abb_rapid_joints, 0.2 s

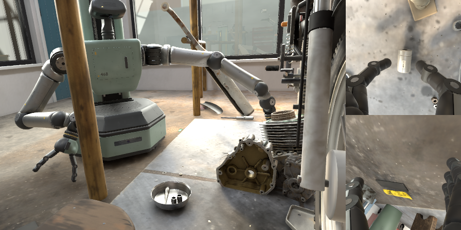R joints -13 39 -19 133 -26 -103 -33, 379 -330 88, 33 -49 -81, 8 87 -49, 126, tips 0 -75 145, 23 74 147, 0 74 147, -23 74 147. L joints 81 60 -128 46 -38 15 -162, 536 724 39, 21 19 -96, 29 -95 -13, 38, tips 0 29 145, 23 -103 129, 0 -27 147, -23 -103 129. Torso joints 11. Camera 1386 -222 548, -89 37 -26, 40 91 -6
T_ROB_R: MoveAbsJ [-13.4,39.3,-19.1,132.5,-25.7,-103.4,-33.0], vmax, fine, tool0;
T_ROB_R: g_MoveTo 126.1;
T_ROB_R: Set_thumb [0.0,-75.3,145.1];
T_ROB_R: Set_index [23.0,73.7,146.7];
T_ROB_R: Set_middle [0.0,73.7,146.7];
T_ROB_R: Set_ring [-23.0,73.6,146.7];
T_ROB_L: MoveAbsJ [81.1,60.1,-128.0,45.5,-37.5,15.4,-162.4], vmax, fine, tool0;
T_ROB_L: g_MoveTo 38.1;
T_ROB_L: Set_thumb [0.0,28.7,144.9];
T_ROB_L: Set_index [23.0,-102.5,129.1];
T_ROB_L: Set_middle [0.0,-27.0,146.6];
T_ROB_L: Set_ring [-23.0,-102.5,129.1];
Set_torso [10.5];

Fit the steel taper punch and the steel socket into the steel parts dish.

T_ROB_R: MoveAbsJ [-13.4,39.3,-19.1,132.5,-25.7,-103.4,-32.9], vmax, fine, tool0;
T_ROB_L: MoveAbsJ [78.6,58.8,-127.7,43.5,-35.8,16.2,-161.5], vmax, fine, tool0;
T_ROB_L: g_MoveTo 38.7;
T_ROB_L: Set_thumb [0.0,29.6,144.8];
T_ROB_L: Set_index [23.0,-102.6,129.0];
T_ROB_L: Set_middle [0.0,-27.3,146.5];
T_ROB_L: Set_ring [-23.0,-102.6,129.0];
